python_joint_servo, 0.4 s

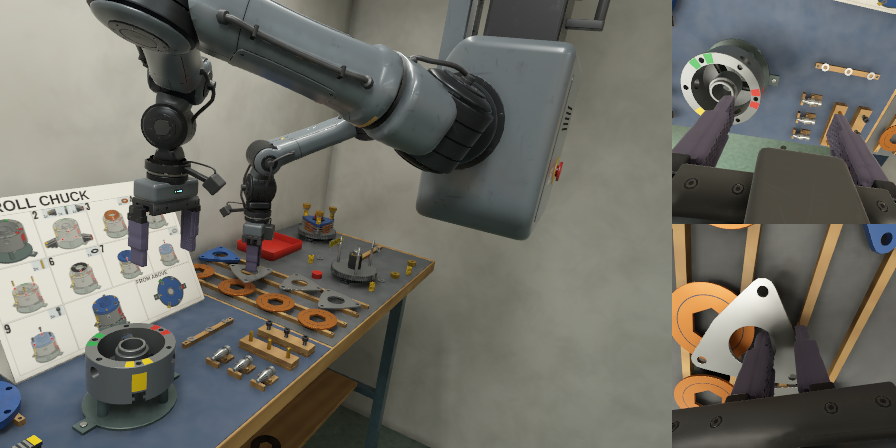R joints 85 12 -117 65 -63 7 -59, 561 -111 900, 0 0 -100, 42 -91 0, 23. L joints 116 51 -123 113 -72 10 149, 447 294 1074, 0 0 -100, 0 -100 0, 94. Torso joints 589. Base. Camera -132 829 1376, 43 -86 -28, -87 -48 14
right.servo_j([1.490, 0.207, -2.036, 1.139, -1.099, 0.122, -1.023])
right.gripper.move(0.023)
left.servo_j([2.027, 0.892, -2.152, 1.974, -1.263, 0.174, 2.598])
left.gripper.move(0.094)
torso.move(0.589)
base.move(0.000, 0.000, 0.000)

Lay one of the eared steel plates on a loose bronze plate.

right.servo_j([1.474, 0.089, -2.022, 1.053, -1.122, 0.137, -0.995])
right.gripper.move(0.013)
left.servo_j([2.026, 0.892, -2.152, 1.974, -1.262, 0.174, 2.597])
